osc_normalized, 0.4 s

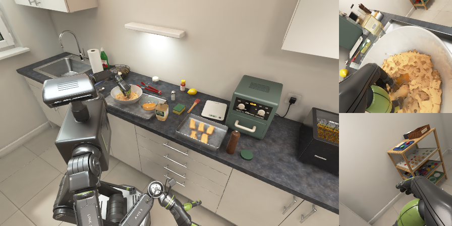R 486 -419 111, 90 -4 -43, -4 -100 0, 96, tips 15 -12 123, 21 106 124, 4 106 126, -13 107 121, -27 101 104. L 177 652 28, 13 10 -99, -66 75 -1, 5, tips 15 -32 124, 15 -61 125, 7 -44 68, -10 -41 60, -21 -40 55. Base. Camera 290 -697 911, 15 76 -63, 98 -18 1

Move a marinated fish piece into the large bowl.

[-0.002, 0.000, 0.001, 0.000, 0.000, 0.000, -1.00, 0.000, 0.000, 0.000, 0.000, 0.000, 0.000, 0.000, 0.000, 0.000, 0.000, 0.000, 0.000, 0.000, 0.000, 0.000, -0.056, 0.093, 0.001, 0.079, -0.095, -0.002, 1.00, 0.000, 0.000, 0.000, 0.000, 0.000, 0.000, 0.000, 0.000, 0.000, 0.000, 0.000, 0.000, 0.000, 0.000, 0.000, 0.000, 0.000, 0.000]
